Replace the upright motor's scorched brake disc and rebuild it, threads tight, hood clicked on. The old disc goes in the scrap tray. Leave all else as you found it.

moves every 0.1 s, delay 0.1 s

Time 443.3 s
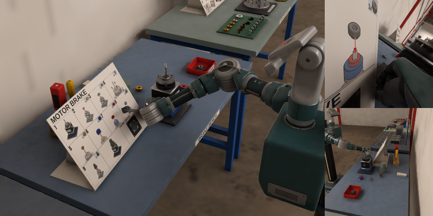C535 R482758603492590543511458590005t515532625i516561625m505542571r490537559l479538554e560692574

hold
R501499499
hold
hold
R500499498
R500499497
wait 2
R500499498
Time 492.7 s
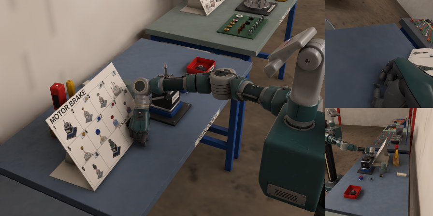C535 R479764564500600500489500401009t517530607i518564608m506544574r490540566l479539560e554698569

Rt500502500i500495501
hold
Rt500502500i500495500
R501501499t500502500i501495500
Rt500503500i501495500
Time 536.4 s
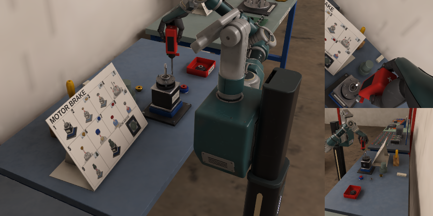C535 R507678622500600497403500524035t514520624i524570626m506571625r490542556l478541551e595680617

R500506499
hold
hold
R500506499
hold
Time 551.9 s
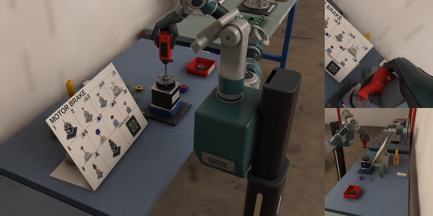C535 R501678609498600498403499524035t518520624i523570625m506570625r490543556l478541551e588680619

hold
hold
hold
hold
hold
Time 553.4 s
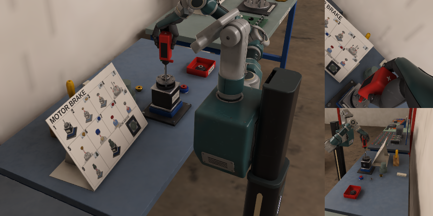C535 R501678609498600498403499525035t518520624i523570625m506570625r490543556l478541551e589680619

R499506499
hold
Rt504545481
hold
hold
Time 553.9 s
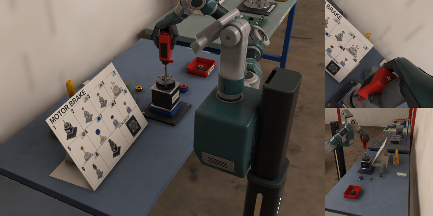C535 R500678609498600498403499525035t519520624i523571625m506570625r490543556l478541551e589680619

R500506499
hold
hold
R500506498
hold
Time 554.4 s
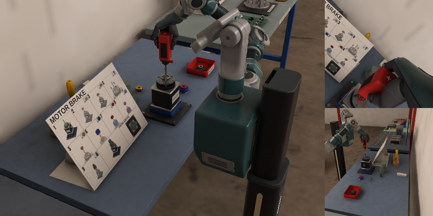C535 R500679609498600498403499524035t520520624i523571625m506570625r490543556l478541551e589680619

hold
R500506499
hold
hold
hold
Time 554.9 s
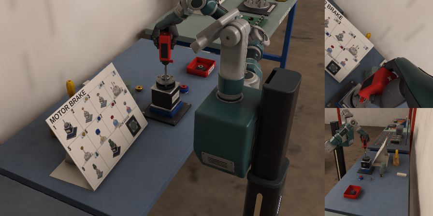C535 R500679609498600498403499524035t514521624i523570625m507572625r490543556l478541551e589681619

Rt512544482i498478493m498475490
hold
R501506499t516544481m497474489
hold
Rt518545480
hold
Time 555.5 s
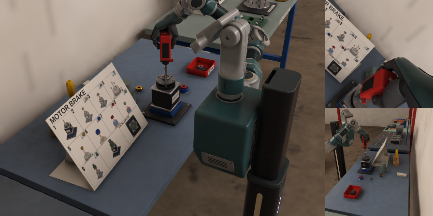C535 R500679608498600497402499522035t510521624i525569625m506573626r490544556l478541551e589681619

Rt519545480
R501502500501501499500
R501498500501498499500t520545480
R501496500501495499500
R501494499501492500500
R501493499501490500500i496478493m500476490
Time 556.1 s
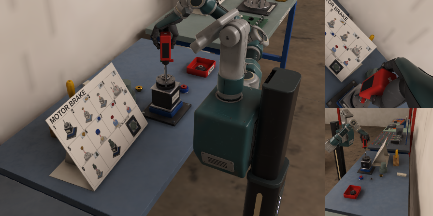C535 R500679609499600497401500515035t513520624i525569625m505572626r490543556l478541551e588681619

R501493498501489500500
R501491497500492500500
R502489497500496501500t513546479i496476491
R502487497t501544481i497477492
R502485497
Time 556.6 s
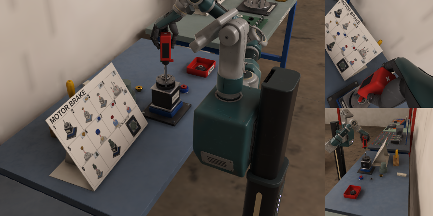C535 R500678609500600497400500497035t521520625i524571626m506570626r490543556l478541551e588681619

R501485497500501500500
hold
hold
hold
hold
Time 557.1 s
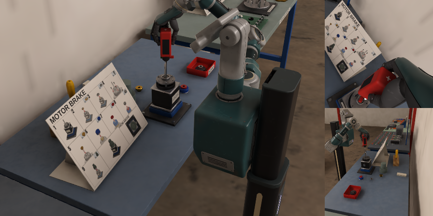C535 R500675609499600497400499498035t518520625i524570626m506570625r490543556l478541551e585680620

R501499498
hold
hold
R501499498
R501499498
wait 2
R500492498
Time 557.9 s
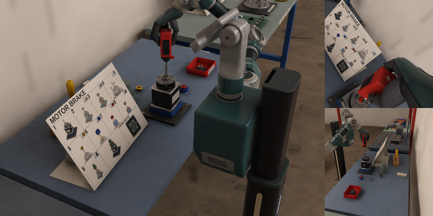C535 R501675609500600497400500498035t518520625i524570626m506570625r490543556l478541551e586680620

R500485498
R498479498
R493477497500501500500
R480476493500503500500
R466477490500504500500
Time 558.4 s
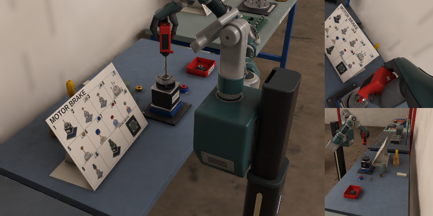C535 R499668609499600497400499498035t518520624i524570626m506570625r490543556l478541551e579678621

R456478487500504500500
R453478486500505501500t504545481i497476492m499479491e455482497
R452479486500505501500e456480493
R453479487500505501500e457480490
R452480487500505500500
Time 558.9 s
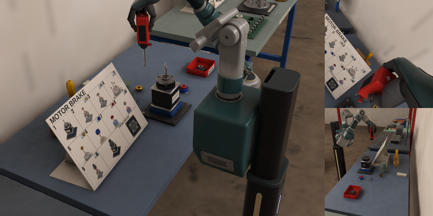C535 R477657603499600497400499506035t519520625i523571626m505570625r490543556l478541551e554669621

R452479486500505501500
R451481485500505501500
R451483486500505501500
R450488486500505501500
R449494486500505501500
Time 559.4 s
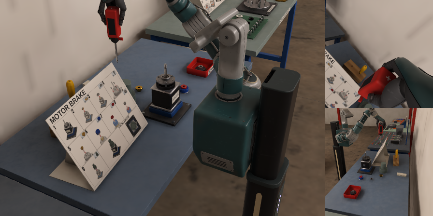C535 R451648597499600496401499515035t519520625i523571626m505570625r490543556l478541551e531658611

R450504487500505501500
R453514487500505501500
R459527489500504501500t502544481m501480491e479509487
R465537491500504501500e485516494
R469543493499504501500e486521497
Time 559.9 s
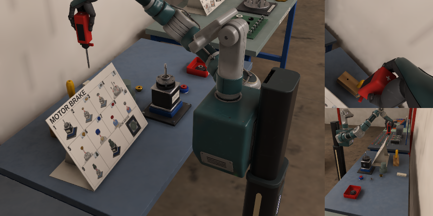C535 R425653591498600496403499524035t519520625i523571626m505570625r490543556l478541551e514655600

R471543492499503501500e487523497
R471543491500503501500
R471543491500503500500
R470543491500503500500
R471543492500503501500
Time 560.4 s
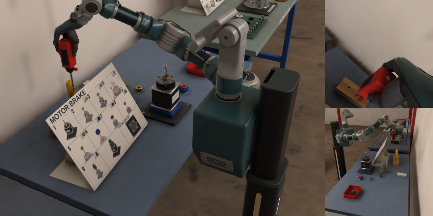C535 R409676587497600496405499530035t519520625i523571626m506570625r490543556l478541551e506666597

R473541492500503501500
R477538493
R486531495500501500500
R495522497e497510498
R500510499e501503501
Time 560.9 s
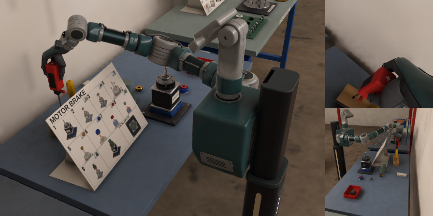C535 R396698584497600495406499533035t519520625i523571626m506570625r490543556l478541551e499676591

hold
hold
hold
hold
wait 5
R503500500501500501500
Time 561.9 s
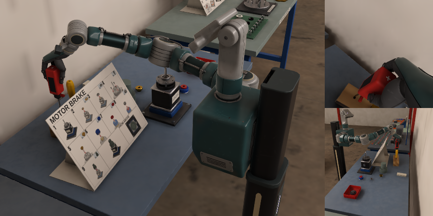C535 R396701584497600495406498533035t519520625i523571626m506570625r490543556l478541551e500677592

R504501500
R503503500500499500500
R501503499500499500500
R501503499
R501503498
